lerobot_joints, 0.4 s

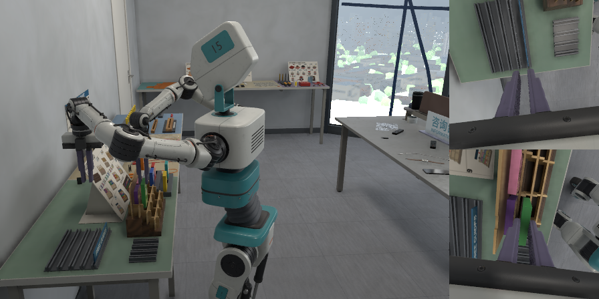R joints 122 -10 -113 81 -52 70 -37, 387 109 221, 0 0 -100, -91 -42 0, 15. L joints 127 61 -111 93 108 -101 -35, 451 370 322, 1 -1 -100, -91 -42 -1, 14. Torso joints 393. Base. Camera -471 1466 864, 33 -89 -31, -94 -34 0
{"right_j1.pos": 121.6, "right_j2.pos": -10.1, "right_j3.pos": -113.3, "right_j4.pos": 81.2, "right_j5.pos": -52.3, "right_j6.pos": 70.1, "right_j7.pos": -37.1, "right_grip.pos": 12, "left_j1.pos": 127.5, "left_j2.pos": 61.0, "left_j3.pos": -110.6, "left_j4.pos": 92.7, "left_j5.pos": 108.2, "left_j6.pos": -101.2, "left_j7.pos": -34.9, "left_grip.pos": 11, "t1.pos": 393.0, "forward.pos": 0.0, "left.pos": 0.0, "turn_left.pos": 0.0}

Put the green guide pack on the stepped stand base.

{"right_j1.pos": 120.5, "right_j2.pos": -10.4, "right_j3.pos": -114.4, "right_j4.pos": 81.6, "right_j5.pos": -53.2, "right_j6.pos": 68.7, "right_j7.pos": -36.3, "right_grip.pos": 0, "left_j1.pos": 127.5, "left_j2.pos": 61.0, "left_j3.pos": -110.6, "left_j4.pos": 92.7, "left_j5.pos": 108.2, "left_j6.pos": -101.2, "left_j7.pos": -34.9, "left_grip.pos": 11, "t1.pos": 393.0, "forward.pos": 0.0, "left.pos": 0.0, "turn_left.pos": 0.0}
